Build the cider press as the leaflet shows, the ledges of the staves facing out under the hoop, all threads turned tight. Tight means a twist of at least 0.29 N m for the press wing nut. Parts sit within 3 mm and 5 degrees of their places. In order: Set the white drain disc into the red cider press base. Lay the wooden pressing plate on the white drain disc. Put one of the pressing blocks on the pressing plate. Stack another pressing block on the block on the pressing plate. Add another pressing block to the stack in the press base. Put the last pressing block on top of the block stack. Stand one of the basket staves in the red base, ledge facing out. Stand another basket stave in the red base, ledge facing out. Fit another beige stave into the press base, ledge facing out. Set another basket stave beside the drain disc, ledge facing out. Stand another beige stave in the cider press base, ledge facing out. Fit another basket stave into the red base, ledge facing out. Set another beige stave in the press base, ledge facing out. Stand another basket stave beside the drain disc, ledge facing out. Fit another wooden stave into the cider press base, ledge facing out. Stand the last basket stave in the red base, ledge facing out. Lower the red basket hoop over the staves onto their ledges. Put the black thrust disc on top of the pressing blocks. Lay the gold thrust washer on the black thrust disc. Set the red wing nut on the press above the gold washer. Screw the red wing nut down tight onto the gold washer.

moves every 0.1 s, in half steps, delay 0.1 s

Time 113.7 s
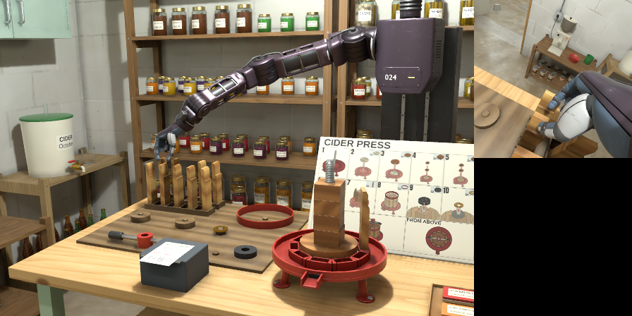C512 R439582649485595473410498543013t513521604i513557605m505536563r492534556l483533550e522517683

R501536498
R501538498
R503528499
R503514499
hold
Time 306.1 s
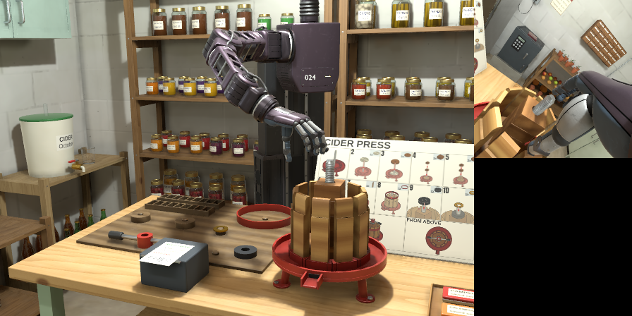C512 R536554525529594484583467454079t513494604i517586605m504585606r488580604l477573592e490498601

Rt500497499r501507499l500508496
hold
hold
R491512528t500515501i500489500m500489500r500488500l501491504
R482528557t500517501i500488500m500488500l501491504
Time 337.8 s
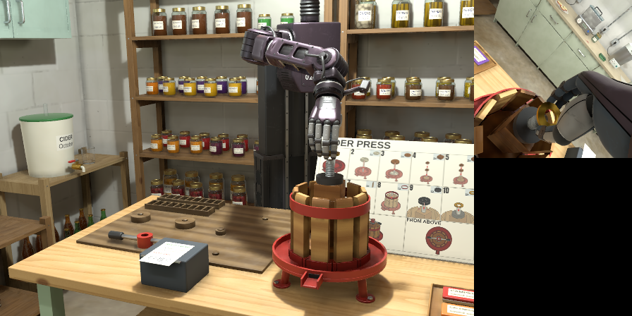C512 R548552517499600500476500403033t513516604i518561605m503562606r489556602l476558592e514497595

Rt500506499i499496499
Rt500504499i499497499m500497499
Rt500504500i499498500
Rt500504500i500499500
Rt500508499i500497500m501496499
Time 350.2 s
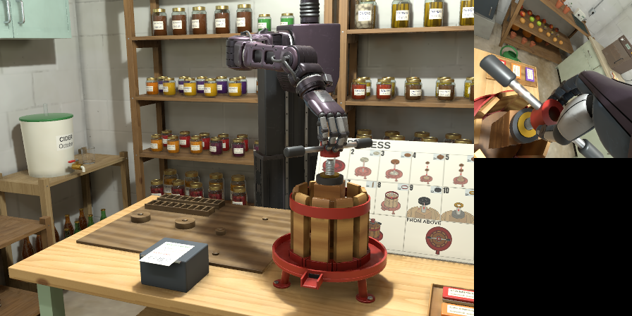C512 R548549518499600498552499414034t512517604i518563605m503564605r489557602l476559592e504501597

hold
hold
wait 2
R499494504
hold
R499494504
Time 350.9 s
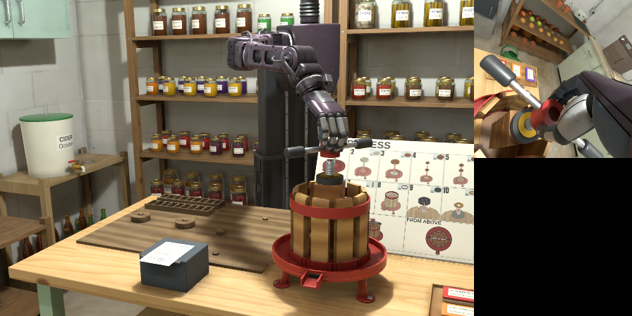C512 R548549518499600499552499414034t513517604i518563605m503564605r489557602l476559592e504501596

hold
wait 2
R502504504t500524493
R504514505501500498500
R504520505
R502516504
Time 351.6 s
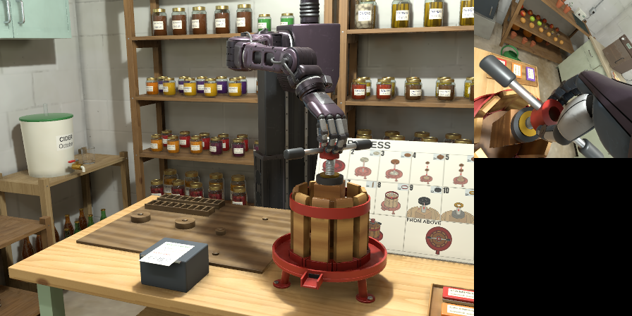C512 R548550518499600499552500414034t512517604i518563605m503564605r489557602l476559592e504502596

R502516504
R502516504500502500500
R502508504500514500500
R501500503500528500500
R501498503500536500500t503524493m501489497r500497499
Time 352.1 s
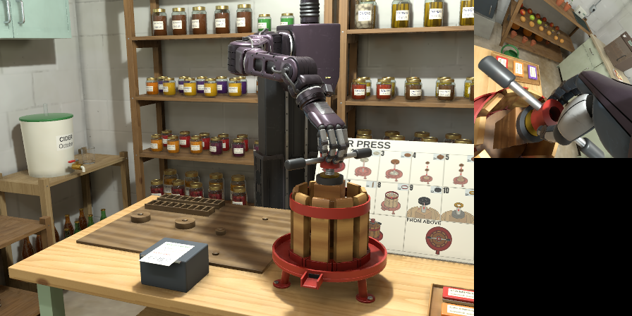C512 R548555518500600499549500413034t511517604i518563605m503564605r489557602l476559592e505504596

R501498503499538502500
R501500503499538502500
R501498503500540500500
R501498503500544500500
R501498503500548500500e527490491
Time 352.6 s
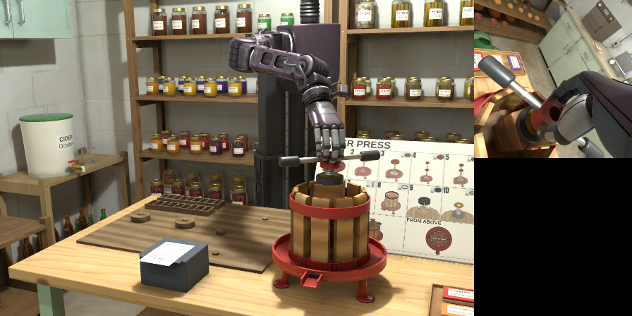C512 R549555517499600499519499402034t511517604i518563605m503564605r489557602l476559592e506502596

R501498503500546500500
R501498503500538500500
R501498503500522500500
R501498503500510500500
hold
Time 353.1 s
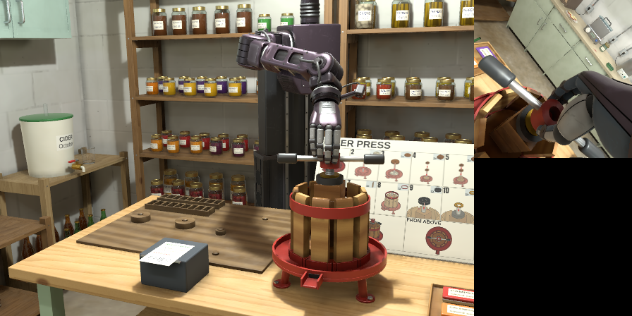C512 R549555517499600500485500401034t512517604i518563605m503564605r489556602l476559592e511500595

hold
R499500504t502519495i499489498m501492498r500499500
Rt500506499i500496499m500497499r500499500
Rt500499500i500501500m500501500r500501500l500501500
Rt500497500i500503500m500503500r500504500l500504500
R502500504t500495500i500505500m500505500r500505500l500506500
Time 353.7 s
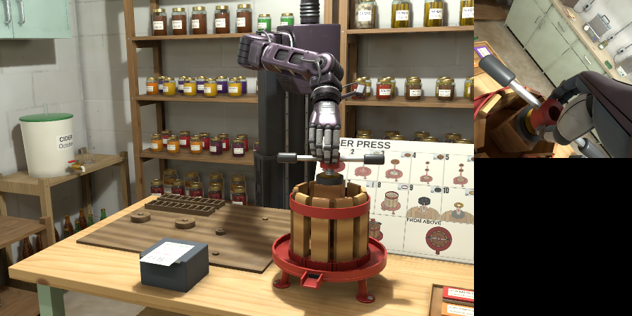C512 R548555517500600500484500401036t512516604i518564605m503565605r489556602l476559592e512501595

Rt500488500i499510500m500511500r500516500l501512500
Rt500491500m500507500r500512500
Rt500495500i500503500m500502500r500510500l501506500
R502494504
R501476503l500501500
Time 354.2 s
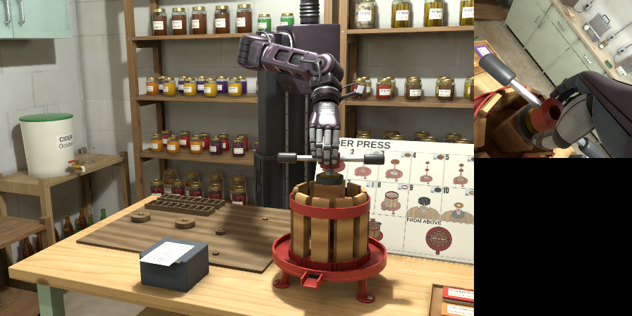C512 R548555517500600500484500401056t512505605i517574606m503574605r489571602l477572592e512501595

R501458503l500502500
R501448503
R502452504l500501500
R501470503
hold
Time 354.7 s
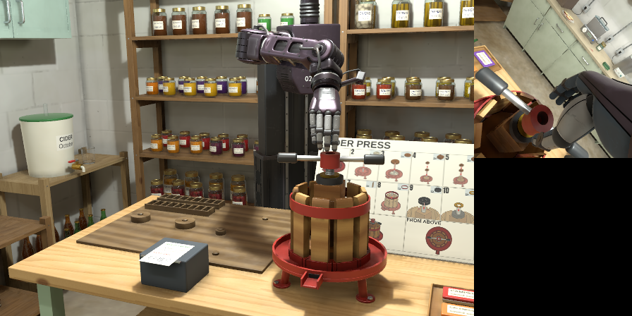C512 R548547517500600500484500401055t512506605i518573606m503573605r489573602l477575592e511497595

hold
hold
R502498504
Rt504502501i500503500m500501500
Rt525515499i501515497m500509501r500504500l500501500
Rt543536489i502528491m500528498r500514500l497507497
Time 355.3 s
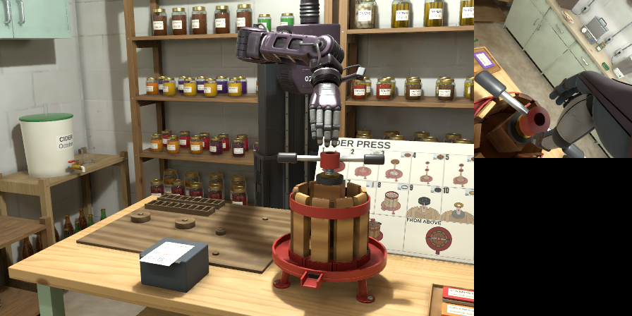C512 R548545517500600500484500401055t512506605i518573606m503573605r489573602l477575592e511496595

Rt542554474i503536483m500545488r498530494l494515493
Rt517562463i503528484m501540484r497540483l491523485
Rt493550466i502516488m501524486r497529484l492522483
Rt485528481i501508493r498515489l495513488
Rt492509494i500501500m500502498
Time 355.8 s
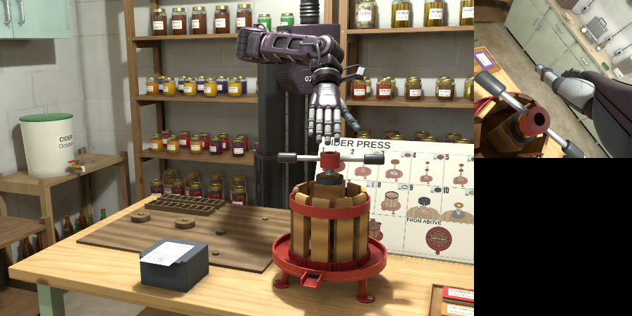C512 R548545517500600500484500401031t560575570i522614588m504622592r486614590l469595580e511496595

Rt497496504i495482514m499483510r500494505l499502498
Rt494483510i492454523m499443513r502461516l501484509
Rt485471510i493434517m501419486r505426499l508450508
Rt475463501i498443505m502435464r506427467l513436483
Rt476470494m502469464r504457455l510454465
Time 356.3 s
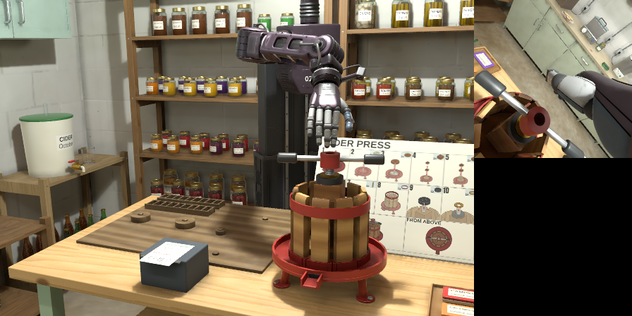C512 R548545517500600500484500401000t543570574i514575607m503567602r488576601l470579587e511496595

Rt483480496i501487497l508483468
Rt491490498i500494498m500498494
Rt496496499i500495498m500500495r500500497l501500495
R510494507497496501500t498498498i500498500
R523486515490490501500i500499500e486486503
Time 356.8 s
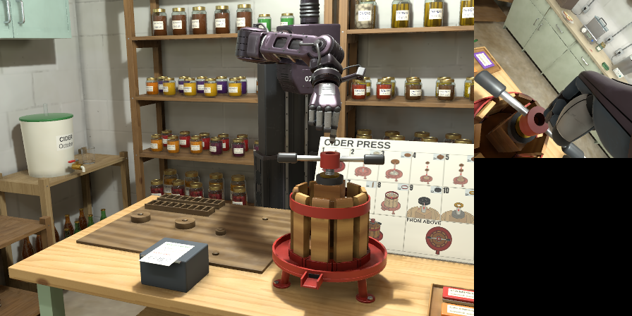C512 R548545517500600500484500401000t519538569i515540604m505536564r492533556l481533551e511496595

R539488525483482501500
R552500534476476501500i500501500
R552518534478478500500
R535530523486486500500
R517528511493494500500
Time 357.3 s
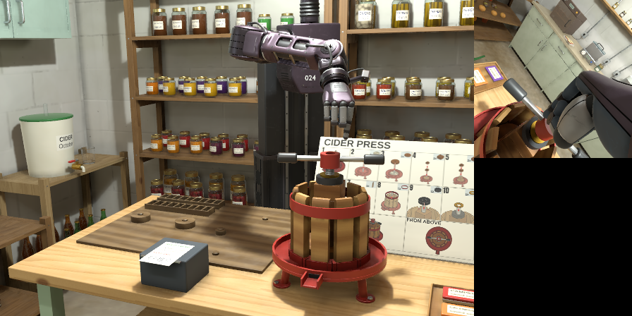C512 R557545522500599485499485401000t518537567i515539604m505537562r492534556l481533550e506495596

R506516506i500501501
R502504504500498500500
hold
hold
hold
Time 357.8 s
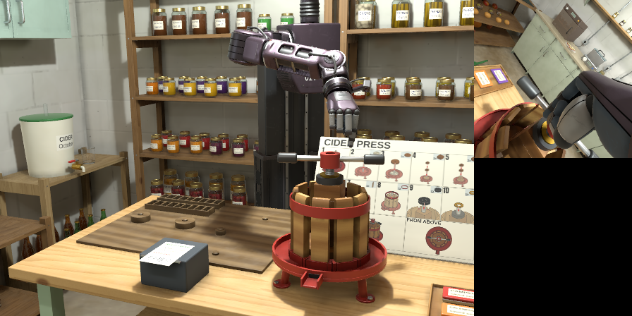C512 R559549523500598483502483402000t518537567i515539604m505537562r492534556l481533550e506498596

hold
hold
R502498501
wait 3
R503516499
R504530498
R505538496
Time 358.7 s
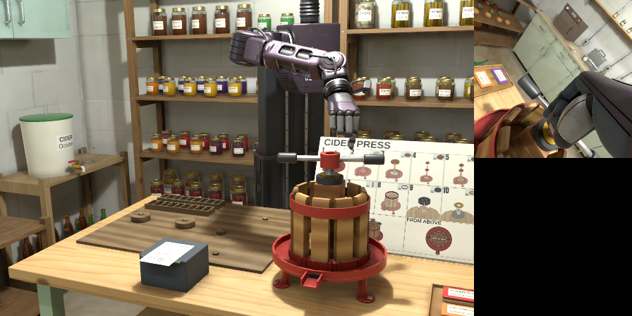C512 R560551523500599483502483401000t518537567i515540604m505537562r492534556l481533550e506498596

R506532494
R506520483
R506506468e531502496
R499498454
R488496445
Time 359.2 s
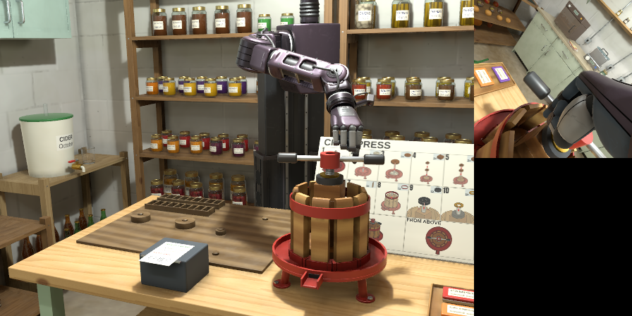C512 R561557517500599483502483401000t518537567i515538604m505537562r492534556l481533550e512502595

R461500436i499503501
R432500436
R405500462
R398500498i499503501
R408498542i500499500
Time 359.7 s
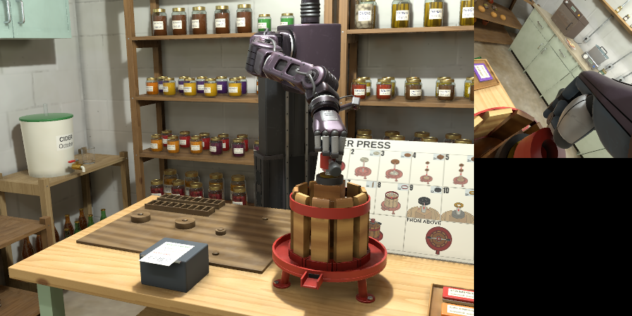C512 R549557505500599483502483401000t518537567i515540604m505537562r492533556l481533550e517505595

R429496576i500499500e371474533
R469498599i500499500
R507500607i499500500
R551500593
R581500570
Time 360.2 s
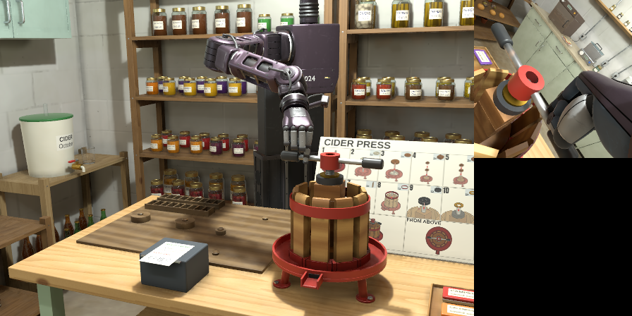C512 R536557524500598482502482402000t518537567i514541605m505537562r492533556l481533550e490502602

R602502531i500498499e554502476
R607504493e580502469
R592500450i500498499e601504466
R566500424i500501500e603508474
R522500407
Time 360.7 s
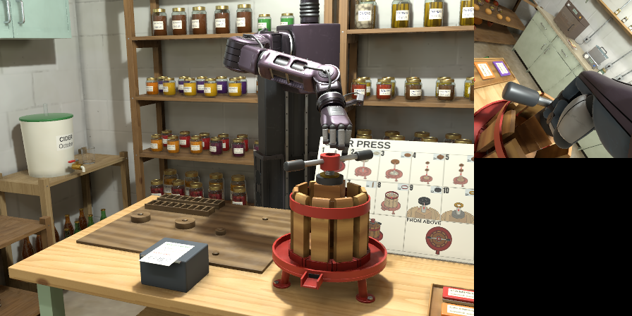C512 R558557524500599483502483401000t518537567i515539604m505537562r492533556l481533550e503502597

R484500404
R441500418i500500501
R413500446i499504502
R398498488i499503501
R399498527i500499499
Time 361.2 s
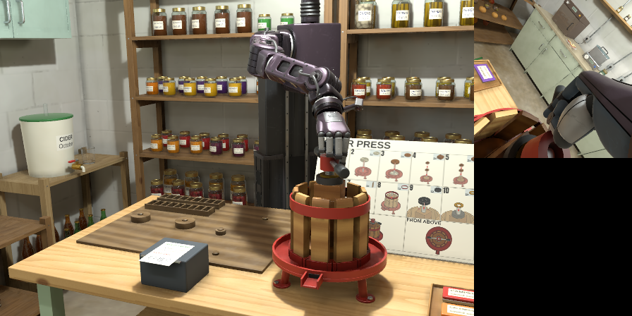C512 R548558505500599483502483401000t518537567i514541605m505537562r492533556l481533550e518506595

R420498565
R450498591i500501500e377478539
R495498607i500499500
R534498601i499502501
R574500577i501495498
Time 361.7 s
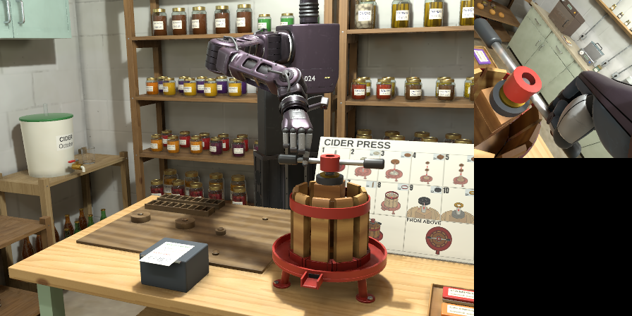C512 R535558522500598482502482402000t518537567i514543605m505537562r492533556l481533550e491503601

R596500546
R607502505i501492497e576502468
R601502466i501494498
R573500428i499502501
R539502411i499502501
